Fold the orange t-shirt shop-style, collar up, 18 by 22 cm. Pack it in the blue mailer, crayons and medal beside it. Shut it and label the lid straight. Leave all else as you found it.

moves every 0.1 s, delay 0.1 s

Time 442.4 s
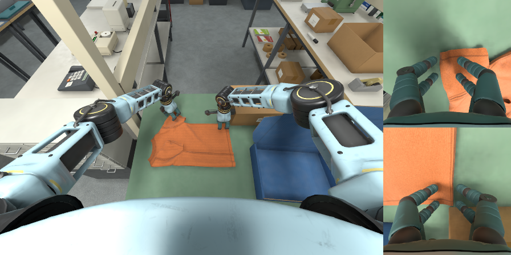C560 R544670351511599500500500600032t519476631i519524631m481524631r481476631e575569302 L473670367507599508579500439035t519526631i519474631m481474631r481526631e441583298 E500560

hold
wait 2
L499498497
hold
L499498497
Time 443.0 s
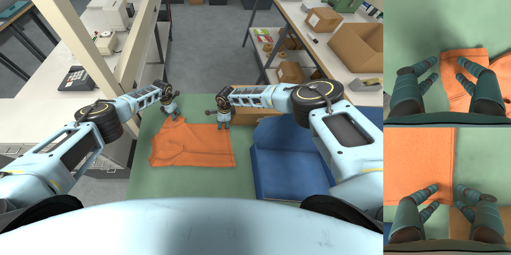C560 R544670351511599500500500600032t519476631i519524631m481524631r481476631e575569302 L473670367507599508579499439035t519526631i519474631m481474631r481526631e441583298 E500560

hold
hold
hold
R500500497500500501500 L500500498
R500502496 L502502498
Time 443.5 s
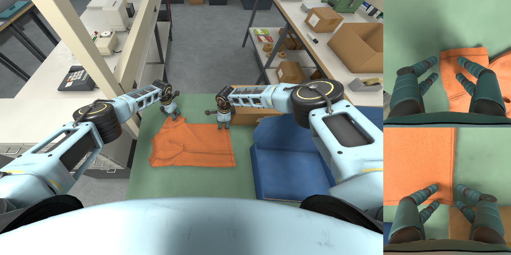C560 R544670351511599500500500600032t519476631i519524631m481524631r481476631e575569302 L473670366507599508579499439035t519526631i519474631m481474631r481526631e440583298 E500560

R500504496 L503503498
R500505496 L504504498
R500505496 L504504498501500500500
R500504496501500500500 L503504499
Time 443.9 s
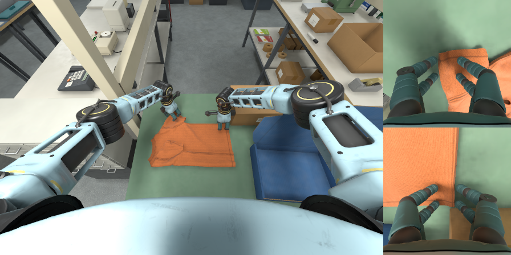C560 R544671350510599500500500600032t519476631i519524631m481524631r481476631e576570302 L473671366507599508579499438035t519526631i519474631m481474631r481526631e443584298 E500560

hold
R500501497
hold
Lr500501500
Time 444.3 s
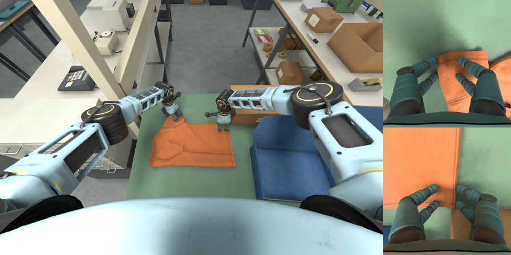C560 R544672350510599501500499600031t519476631i519524631m481524631r481476631e576570302 L474672367507599508579500439035t519526631i519474631m481474631r481525631e445584298 E500560

hold
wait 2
Rt500505500i500496500m500495500r500505500 Lt500495500i500506500m500506500r500495500
L500499497
Ri500496500m500495500r500505500 Lt500495500
